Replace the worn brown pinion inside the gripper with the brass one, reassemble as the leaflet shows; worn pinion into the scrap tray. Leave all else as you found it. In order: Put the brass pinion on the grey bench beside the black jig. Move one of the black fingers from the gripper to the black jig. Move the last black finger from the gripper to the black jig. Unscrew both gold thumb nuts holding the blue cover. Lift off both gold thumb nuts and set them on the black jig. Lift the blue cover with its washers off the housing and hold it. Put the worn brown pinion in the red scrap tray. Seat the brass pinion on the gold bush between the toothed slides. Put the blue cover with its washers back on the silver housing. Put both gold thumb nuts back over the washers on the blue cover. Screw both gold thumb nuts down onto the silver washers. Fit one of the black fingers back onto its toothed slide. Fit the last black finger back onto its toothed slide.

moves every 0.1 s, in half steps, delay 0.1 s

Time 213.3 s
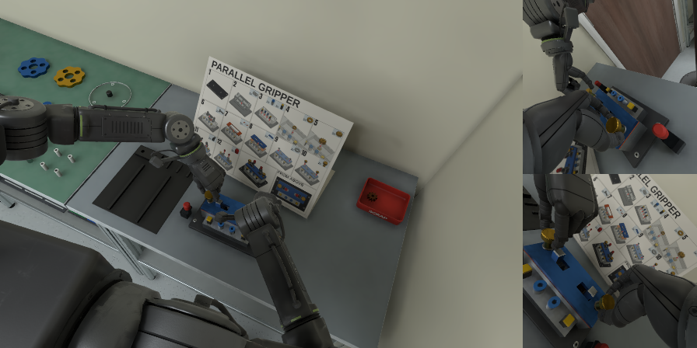C557 R511693345501600497518503598015t510520604i512559606m505538553r492534548l482535543e534643252 L479693361499600501417499556014t516478604i513440605m506463553r492465548l482465543e399620351

R502496498498386502500t501499500m500499504r499500502l500499503 L498494492496386494500e440504501
R502496498500388502500t502499500m500500505r499500505 L500494488496388492500
R502496498502378504500i500500499m500500505l501498503 L502494490498380494500
R502496498502366504500t502502500i501496499m500500506r500500505l501499505 L502494498502364496500t497500500m500501505r500501504l500501504
R502494500504354508500t501505500i500493500 L500494504502350498500t497496500i500504500m500501509r500501507l500502507
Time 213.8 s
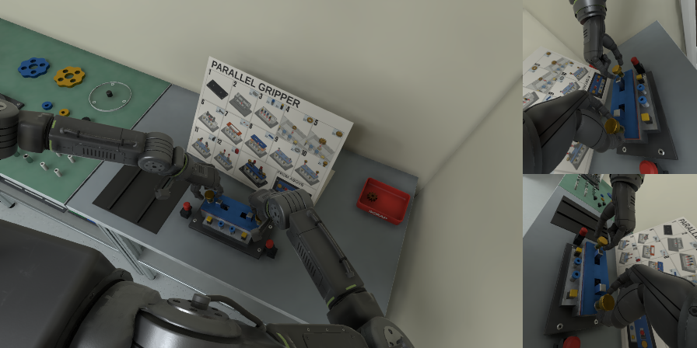C557 R512693344505600496435506576019t512518604i512562605m505537559r492534553l482533547e549628263 L479693359500600499404499473015t515479604i513439605m506463553r492465549l482465543e386628347

R498496500504348512500i501494500 L500494508502342498500e548592411
R494498496504382512500t500505500i501493500 L496494506502378498500t499496500i499504500
R492500490502434510500t500504500i502491499 L496494500504432500500t500501500i500505500
R494494494502510504500t500499500i501493500 L496496496504508500500i500505500
R496498498500576500500t501505499i501494499l500500499 L496500496502576502500t501496499i500502499
